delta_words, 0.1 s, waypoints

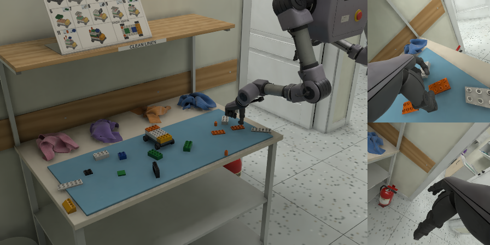R 649 697 2143, 1 100 0, -60 0 80, 96, tips 15 -12 123, 26 105 124, 5 106 125, -16 106 122, -40 102 103. L 246 887 1791, -2 100 3, 41 4 -91, 26, tips 15 -18 108, 23 -75 110, 5 -44 74, -11 -40 66, -27 -38 59. Base. Camera 935, -1 44 90, 100 1 0

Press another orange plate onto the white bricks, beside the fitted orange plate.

R right 0 L right 5 down 31 away 2 tipaway 0 close 1t500500500i500501500m500500500r500500500l500500500 B500500500
